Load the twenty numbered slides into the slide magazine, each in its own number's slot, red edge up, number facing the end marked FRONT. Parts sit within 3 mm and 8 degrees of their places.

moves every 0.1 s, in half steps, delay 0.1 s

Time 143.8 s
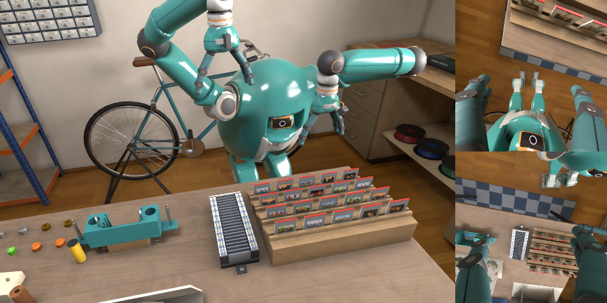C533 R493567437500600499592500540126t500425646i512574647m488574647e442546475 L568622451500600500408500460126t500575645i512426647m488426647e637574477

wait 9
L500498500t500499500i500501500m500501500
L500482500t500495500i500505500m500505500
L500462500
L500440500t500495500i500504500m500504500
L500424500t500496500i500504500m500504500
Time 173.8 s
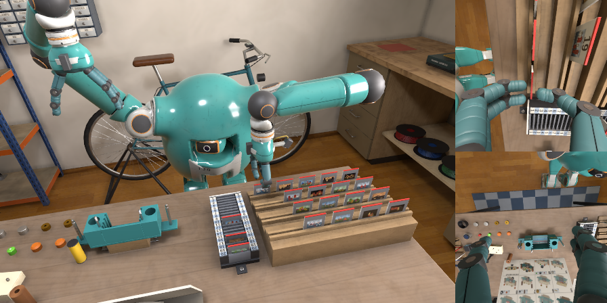C533 R410567414500600499599500517126t500425646i512574647m488574647e369546463 L516632409500600500516500401014t500516629i512485631m488485631e587575434

hold
hold
L500514500t500494500i500505500m500505500
L500524500
L500522500i500505500m500505500
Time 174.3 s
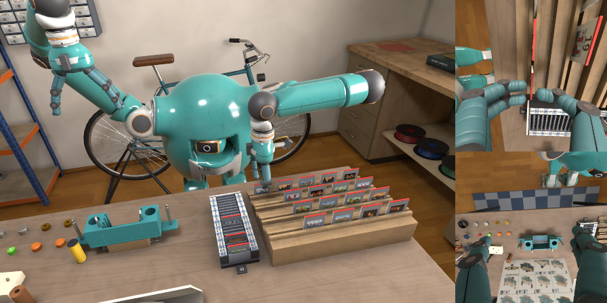C533 R410567414500600499599500517126t500425646i512574647m488574647e369546463 L516633409500600500516500401012t500515629i512486631m488486631e587576434

L499510498t500497500i500505500m500505500
L500504500t500497500i500505500m500505500
Lt500497500i500505500m500505500
L500500500t500499499i500501499m500502499
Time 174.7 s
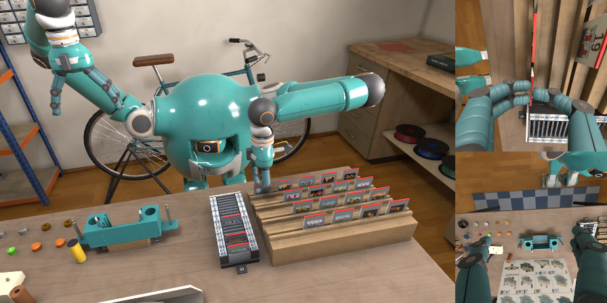C533 R410567414500600499599500517126t500425646i512574647m488574647e369546463 L516636409500600500516500401001t500510630i512492631m488492631e587577433

L500498500t500495495i500504496m500504496
L500488500t500490492i500508494m500508494
L500472500
L497456497t500490494i500509496m500508496
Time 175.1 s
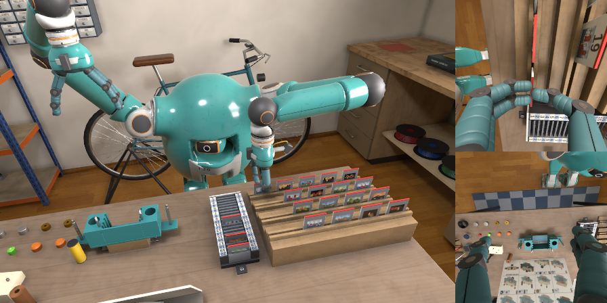C533 R410567414500600499599500517126t500425646i512574647m488574647e369546463 L516635409500600500516500401000t500509628i512493630m488494630e587577434

L495446488
L484436469e472470492
L471432451
L461444433
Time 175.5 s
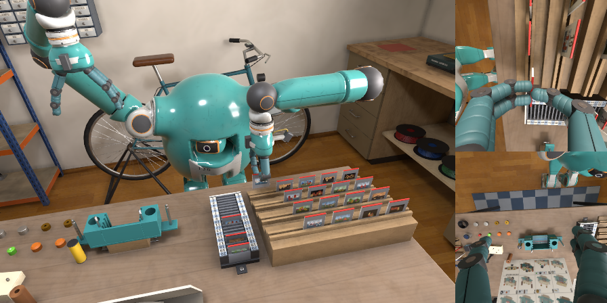C533 R410567414500600499599500517126t500425646i512574647m488574647e369546463 L515624406500600500516500401000t500509628i512494630m488494630e584572433

L455460420
L453478411
L450492411
L450510411
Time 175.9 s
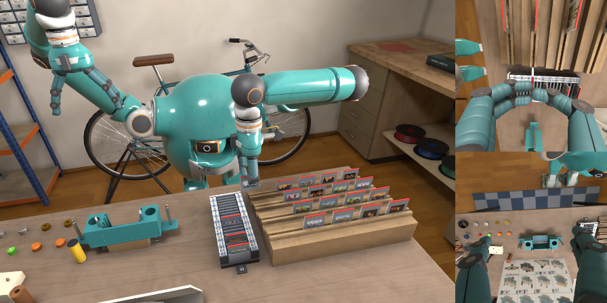C533 R410567414500600499599500517126t500425646i512574647m488574647e369546463 L506614390500600500516500401000t500509628i512494630m488494630e570569425

L455526417
L469542442
L484552469
L495544488
